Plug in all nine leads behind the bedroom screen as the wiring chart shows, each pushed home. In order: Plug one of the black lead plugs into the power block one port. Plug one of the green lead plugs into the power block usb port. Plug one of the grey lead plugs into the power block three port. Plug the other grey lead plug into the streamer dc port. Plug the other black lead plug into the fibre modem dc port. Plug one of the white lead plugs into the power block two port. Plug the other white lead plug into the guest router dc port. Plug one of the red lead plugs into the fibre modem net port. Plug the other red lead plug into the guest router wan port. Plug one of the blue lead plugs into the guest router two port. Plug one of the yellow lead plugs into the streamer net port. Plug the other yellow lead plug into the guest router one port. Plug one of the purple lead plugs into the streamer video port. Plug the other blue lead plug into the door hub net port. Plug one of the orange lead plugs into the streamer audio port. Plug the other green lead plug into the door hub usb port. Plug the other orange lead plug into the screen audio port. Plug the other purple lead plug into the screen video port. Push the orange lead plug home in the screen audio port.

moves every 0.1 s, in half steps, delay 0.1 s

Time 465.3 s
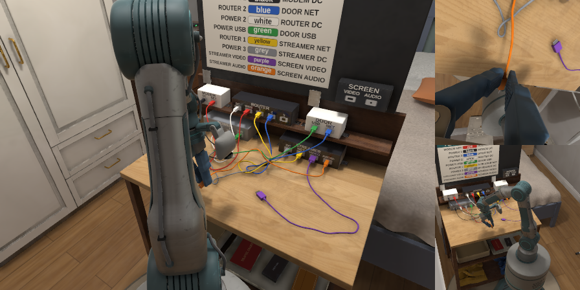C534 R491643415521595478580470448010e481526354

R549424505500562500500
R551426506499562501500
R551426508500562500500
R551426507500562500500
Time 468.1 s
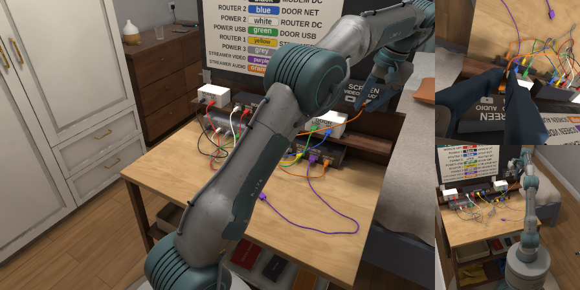C534 R603598436483597519416476549010e538548367

R522526524
R510512518
R504504509502500499500
R502502503
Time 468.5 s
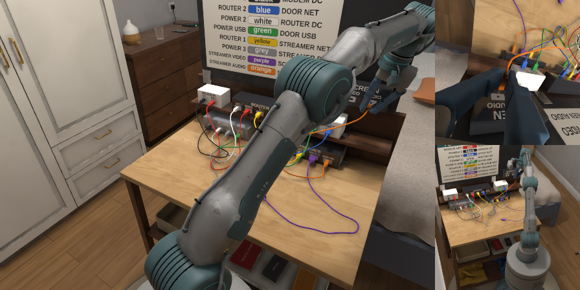C534 R609602441485597520419476553010e543555371

R500504500
hold
hold
hold
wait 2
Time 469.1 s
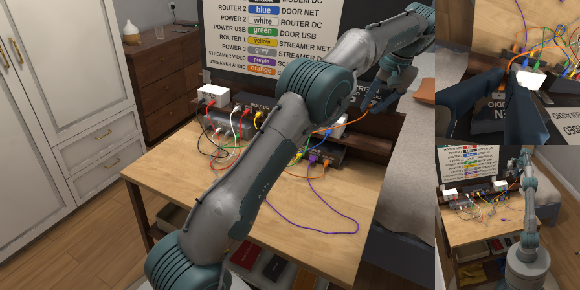C534 R609602441485597520419476553010e544556372

hold
hold
R494500499
R492500498
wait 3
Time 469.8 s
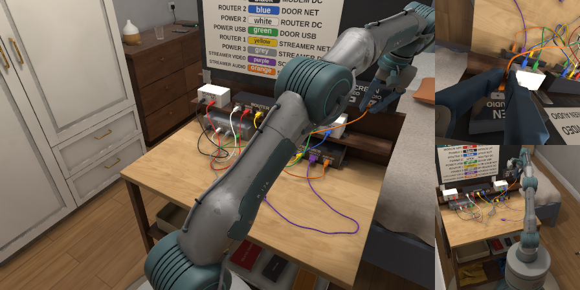C534 R609602441485597520419476553010e544555372

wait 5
R497500499498500501500
R499500503497500502500
R500500507
R501500509
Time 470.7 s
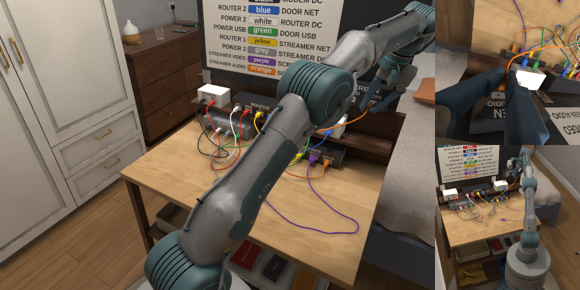C534 R609602442484597519419476554010e545557373

R503500508
R503502508
R504502509
R506502513
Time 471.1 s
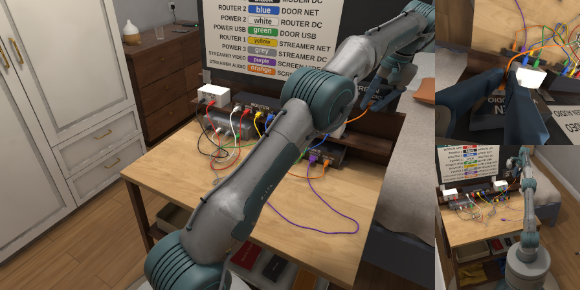C534 R610601444483597518419476554010e548561375

R506502513
R505502514
hold
hold
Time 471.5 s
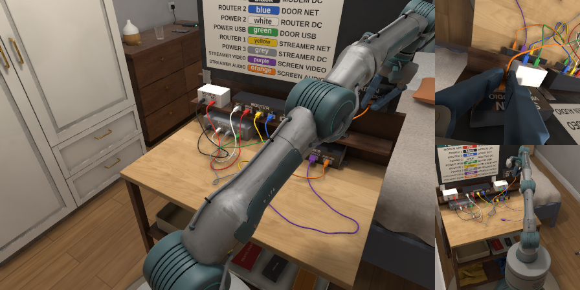C534 R611601445483597518419476554010e551568379

R499504503
R497504499
R496504498
hold
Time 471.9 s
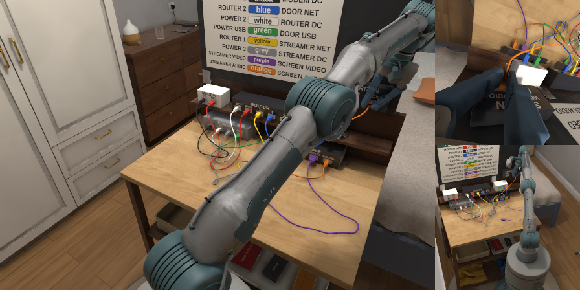C534 R611601446483597518419476554009e551568378

hold
R494504499500500500509
hold
hold
